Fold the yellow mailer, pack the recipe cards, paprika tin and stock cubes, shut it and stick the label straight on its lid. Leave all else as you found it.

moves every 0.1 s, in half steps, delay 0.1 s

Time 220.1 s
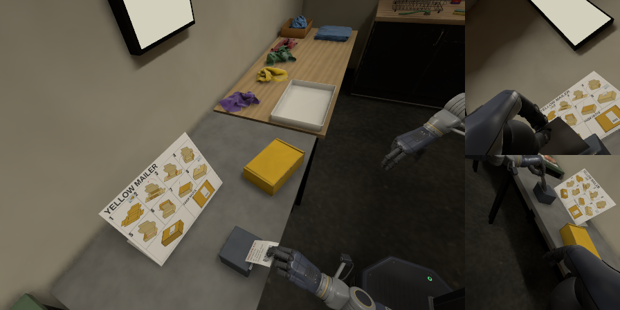C547 R644662382500600500402500479096t515488623i524606624m507607625r490540566l478539559e728649421 L521672308423546544540589477000t515454622i521445625m507446624r490457556l478458551e636694243

L523418480500498500500t501472484i498519491
L514430485
L506466492
hold
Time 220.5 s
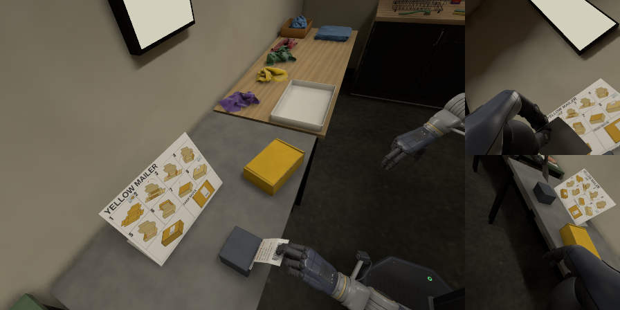C547 R644662382500600500402500479096t515488623i524606624m507607625r490540566l478539559e728650421 L526657304423547543541588477000t515454623i522445625m507446624r490457556l478458551e637696251

hold
hold
L502498499 B505500495
B514501486
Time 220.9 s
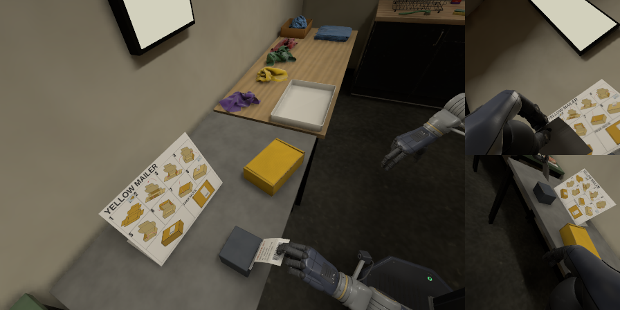C547 R644662382500600500402500479096t515488623i524606624m507607625r490540566l478539559e728650421 L526656304423547543541588477000t515454623i522445625m507446624r490457556l478458551e637696251

B526501474
B537501463
B545502455
Lt500473485m498518490 B550502449
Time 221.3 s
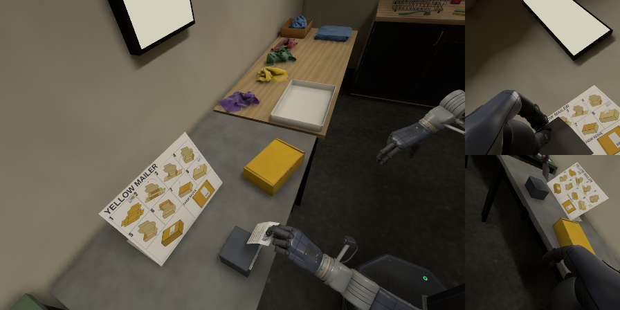C547 R642662389500600500401500486096t515488623i524606624m507607625r490540566l478539559e727650423 L518656320426547549539588475000t515454623i522445625m507446624r490457556l478458551e624696260

B553501446
B553501446
B550501449
B545501455
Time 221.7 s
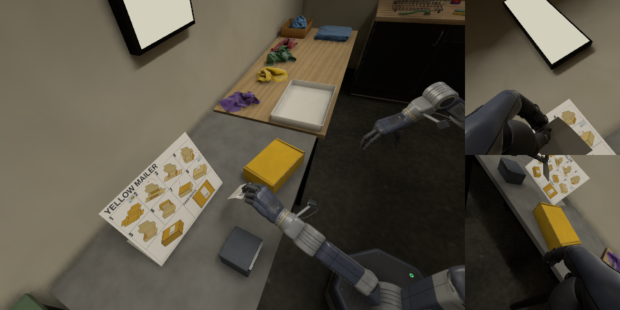C547 R636662407500600500400500502096t515488623i524606624m507607625r490540566l478539559e726650426 L502657359435547560535588468000t515455623i522446625m506446625r490457556l478458551e598696282

B537501463
B527501472
B515501484
hold
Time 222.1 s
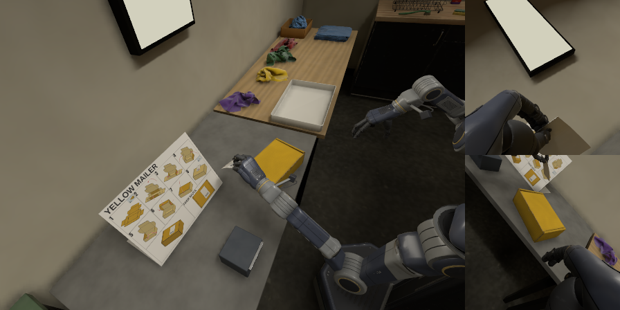C547 R634662422500600499401500514096t515488623i524606624m507607625r490540566l478539559e726650429 L496657389443547567531588464000t515455623i522446625m506446625r490457556l478458551e582696301

hold
hold
hold
hold
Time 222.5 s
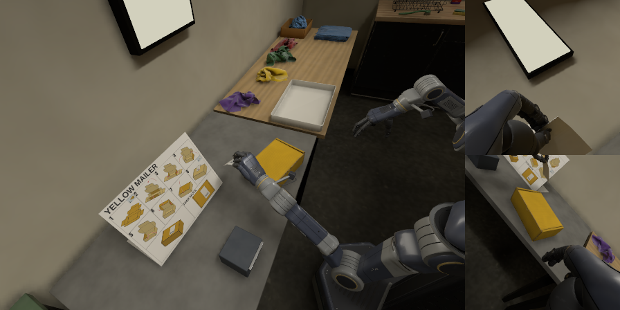C547 R635662421500600500401500515096t515488623i524606624m507607625r490540566l478539559e727650429 L496656390443547568530588465000t515455623i522446625m506446625r490457556l478458551e581696302

hold
Lt499473485m499517489
hold
hold
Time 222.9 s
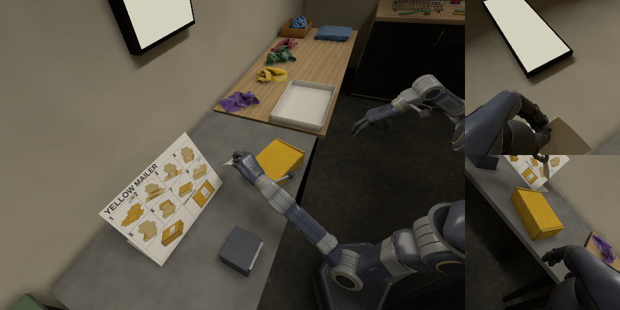C547 R634662422500600500401500514096t515488623i524606624m507607625r490540566l478539559e726650429 L496656391443547568530588464000t515455623i522446625m506446625r490457556l478458551e581696303

hold
hold
Le510502518
Le518504532
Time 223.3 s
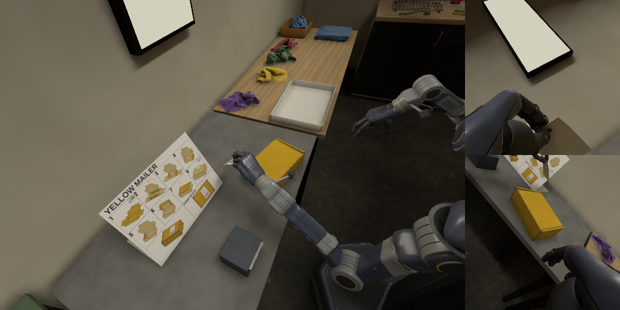C547 R634662422500600500401500514096t515488623i524606624m507607625r490540566l478539559e726650429 L496656391443547568530588464000t514455623i522446625m505446625r490457556l478458551e581696303

Le521502535
Le521500535
Le519500536
Le519500536
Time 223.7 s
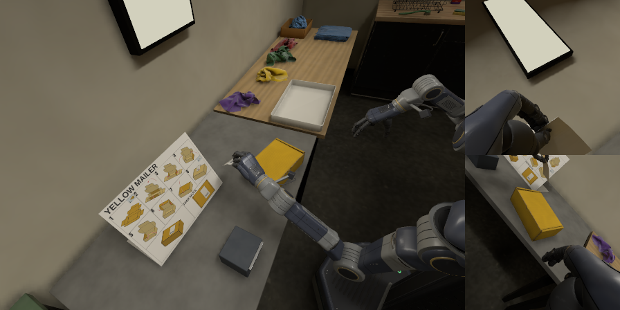C547 R634662422500600500401500515096t515488623i524606624m507607625r490540566l478539559e726649429 L496656391443547568530588464000t514455623i522446625m505446625r490457556l478458551e586697310

Lt499474486e520496538
Le520494538
Le518494540
Le519492542
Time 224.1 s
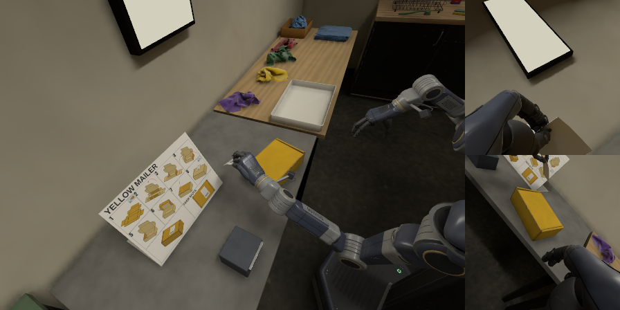C547 R634662422500600500401500515096t515488623i524606624m507607625r490540566l478539559e726649429 L496656391443547568530588464000t514455623i522446625m505446625r490457556l478458551e590696318

Le519488542
Le520484544
Le521482548
Le519478551
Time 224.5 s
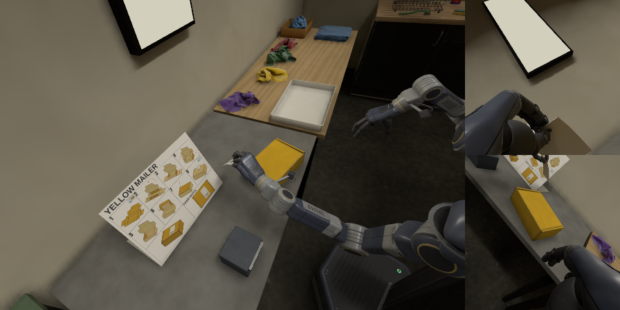C547 R634662422500600500401500514096t515488623i524606624m507607625r490540566l478539559e726650429 L496656391443547568530588464000t514455623i522446625m505446625r490457556l478458551e595694327

Le520474552
Le519468555
Le517464557
Le515458558
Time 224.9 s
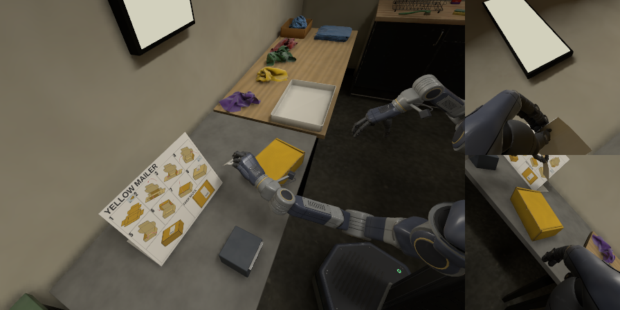C547 R634662422500600500401500515096t515488623i524606624m507607625r490540566l478539559e726650429 L496656391443547568530588464000t514455623i522446625m505446625r490457556l478458551e599688338

Le513450559
Le512444559
Le509438558
Le506432555
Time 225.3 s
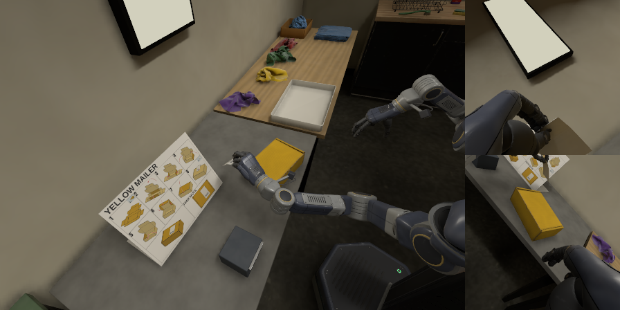C547 R634662422500600500401500514096t515488623i524606624m507607625r490540566l478539559e726650429 L496656391443547568530589465000t514455623i522446625m505446625r490457556l478458551e603678351

L499498496e500428550
Le496428543
hold
L501498498e498484509
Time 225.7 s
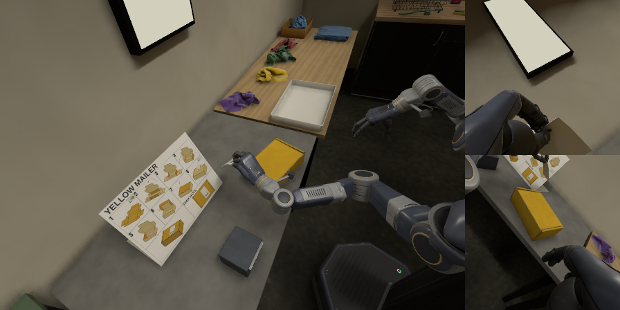C547 R634662422500600500401500515096t515488623i524606624m507607625r490540566l478539559e726650429 L496656391443547568530588464000t514455623i522446625m505446625r490457556l478458551e604663362

hold
hold
hold
hold
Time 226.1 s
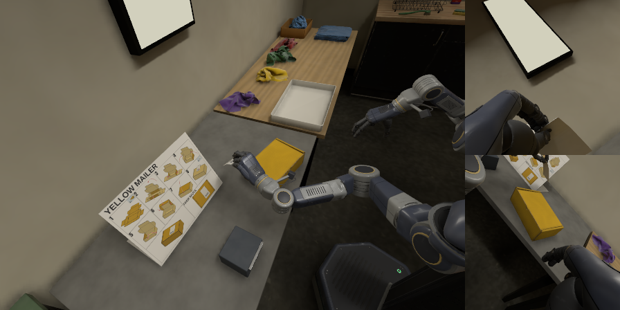C547 R634662422500600500401500514096t515488623i524606624m507607625r490540566l478539559e726650429 L496656391443547568530588464000t514455623i522446625m505446625r490457556l478458551e604661363

R457506517504486499500 L537500518500496500500
R411512537506474498500 L577502540500494500500e594500501
R395516546506468498500 L593506551500494500500e613496495
R397516546508468500500 L590506550500492500500e611492487
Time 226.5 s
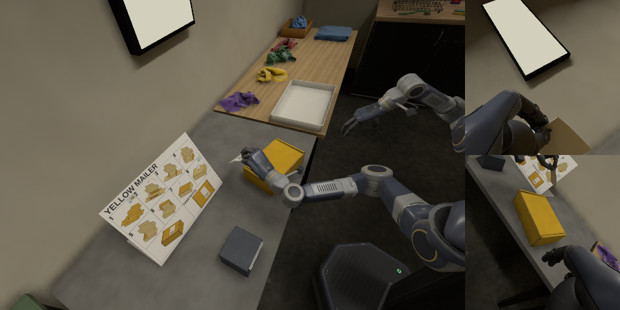C547 R622664428501600502400501502096t515488623i524606624m507607625r490540566l478539559e718648435 L506657397441547566531588465000t514455623i522446625m505446625r490457556l478458551e614661363

R396516542508468500500 L589502546500492500500e606490478
R396514542508468500500 L590502544500494500500e600492470
R396514544508468500500 L589504546500494500500e593496462
R394514544509470502500 L588504549500492500500e582502454
